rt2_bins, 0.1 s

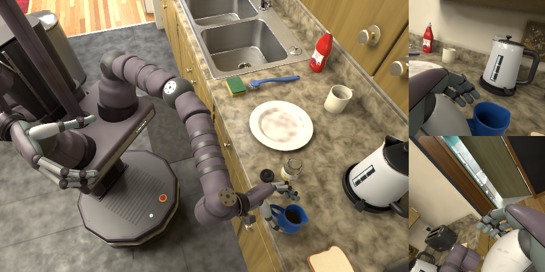R 393 -194 411, 70 64 -31, 64 -76 -11, 114, tips 15 -24 137, 21 109 141, 4 109 141, -13 110 136, -28 111 118. L 829 2 91, 79 11 -60, -2 -98 -21, 88, tips 15 9 140, 21 -94 141, 4 -93 140, -12 -94 136, -28 -97 120. Camera 755 -342 880, -29 49 -82, 88 48 -2

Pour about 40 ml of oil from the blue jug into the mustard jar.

0 128 128 128 128 128 128 0 128 128 128 128 128 128 128 128 128 128 128 128 128 128 128 131 129 122 128 128 128 58 128 128 128 128 128 128 128 128 128 128 128 128 128 128 128
